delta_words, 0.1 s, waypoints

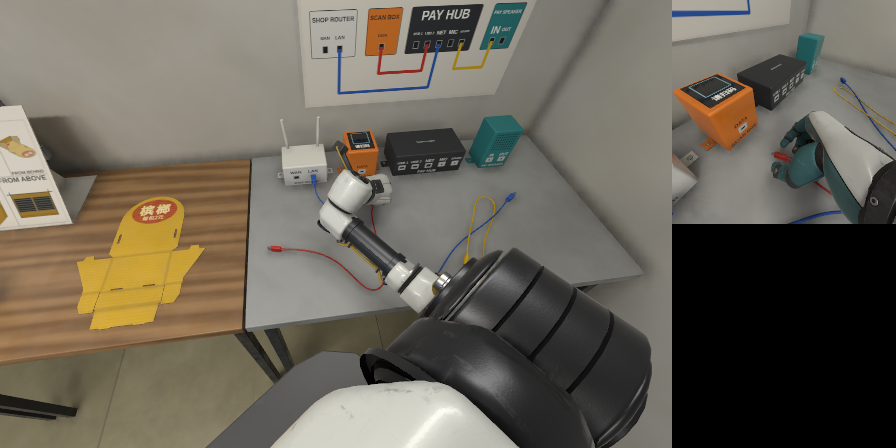R 89 608 581, -19 85 49, 92 -1 38, 14, tips 15 26 124, 15 68 125, 6 44 74, -10 40 66, -21 39 59. Base. Head -43 52. Camera 662, 1 79 61, 100 -1 0

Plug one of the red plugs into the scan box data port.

R right 10 down 10 away 5 ccw 9 close 1t500500500i500499500m500500500r500499500l500500500 B500500500
